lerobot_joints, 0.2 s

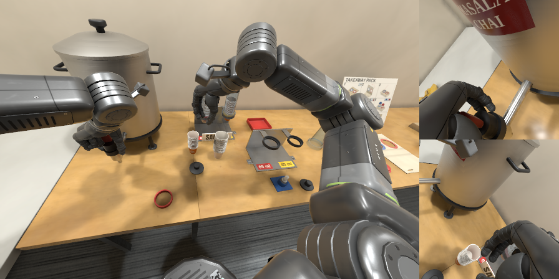R joints 112 64 -71 123 82 -88 50, 456 -238 245, 0 1 -100, 99 16 0, 24, tips 15 27 124, 24 66 126, 6 66 125, -10 40 67, -21 39 59. L joints 126 10 -108 93 83 -94 120, 535 30 160, 0 0 -100, -76 -65 0, 47, tips 14 -15 124, 24 -77 125, 5 -77 126, -10 -43 58, -22 -42 52. Torso joints 174. Head -32 36. Camera 157 -48 498, 58 -42 -70, -51 -85 9
{"right_j1.pos": 112.1, "right_j2.pos": 64.4, "right_j3.pos": -70.8, "right_j4.pos": 123.4, "right_j5.pos": 82.4, "right_j6.pos": -88.1, "right_j7.pos": 49.8, "right_grip.pos": 25, "right_thumb_x.pos": 15.2, "right_thumb_y.pos": 27.3, "right_thumb_z.pos": 124.0, "right_index_x.pos": 23.7, "right_index_y.pos": 66.4, "right_index_z.pos": 125.7, "right_middle_x.pos": 6.0, "right_middle_y.pos": 66.0, "right_middle_z.pos": 125.2, "right_ring_x.pos": -10.0, "right_ring_y.pos": 40.1, "right_ring_z.pos": 66.5, "right_little_x.pos": -21.4, "right_little_y.pos": 38.7, "right_little_z.pos": 59.4, "left_j1.pos": 125.9, "left_j2.pos": 9.5, "left_j3.pos": -108.4, "left_j4.pos": 93.3, "left_j5.pos": 82.7, "left_j6.pos": -94.3, "left_j7.pos": 119.9, "left_grip.pos": 49, "left_thumb_x.pos": 14.2, "left_thumb_y.pos": -14.9, "left_thumb_z.pos": 124.3, "left_index_x.pos": 24.1, "left_index_y.pos": -76.6, "left_index_z.pos": 125.3, "left_middle_x.pos": 5.2, "left_middle_y.pos": -77.3, "left_middle_z.pos": 125.6, "left_ring_x.pos": -10.0, "left_ring_y.pos": -43.0, "left_ring_z.pos": 57.6, "left_little_x.pos": -21.9, "left_little_y.pos": -41.7, "left_little_z.pos": 52.2, "t1.pos": 174.0, "pan.pos": -31.5, "tilt.pos": 35.6}

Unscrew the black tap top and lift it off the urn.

{"right_j1.pos": 111.9, "right_j2.pos": 64.5, "right_j3.pos": -70.9, "right_j4.pos": 123.4, "right_j5.pos": 82.3, "right_j6.pos": -87.9, "right_j7.pos": 49.8, "right_grip.pos": 25, "right_thumb_x.pos": 15.2, "right_thumb_y.pos": 27.2, "right_thumb_z.pos": 124.0, "right_index_x.pos": 23.7, "right_index_y.pos": 66.5, "right_index_z.pos": 125.2, "right_middle_x.pos": 6.0, "right_middle_y.pos": 66.0, "right_middle_z.pos": 125.1, "right_ring_x.pos": -10.1, "right_ring_y.pos": 40.4, "right_ring_z.pos": 65.9, "right_little_x.pos": -21.2, "right_little_y.pos": 38.6, "right_little_z.pos": 59.3, "left_j1.pos": 125.9, "left_j2.pos": 18.5, "left_j3.pos": -107.6, "left_j4.pos": 102.6, "left_j5.pos": 75.1, "left_j6.pos": -80.0, "left_j7.pos": 98.9, "left_grip.pos": 50, "left_thumb_x.pos": 15.1, "left_thumb_y.pos": -15.4, "left_thumb_z.pos": 124.3, "left_index_x.pos": 24.0, "left_index_y.pos": -78.0, "left_index_z.pos": 125.3, "left_middle_x.pos": 5.7, "left_middle_y.pos": -78.7, "left_middle_z.pos": 125.6, "left_ring_x.pos": -10.0, "left_ring_y.pos": -41.5, "left_ring_z.pos": 62.5, "left_little_x.pos": -20.9, "left_little_y.pos": -39.1, "left_little_z.pos": 56.7, "t1.pos": 174.9, "pan.pos": -31.6, "tilt.pos": 35.6}
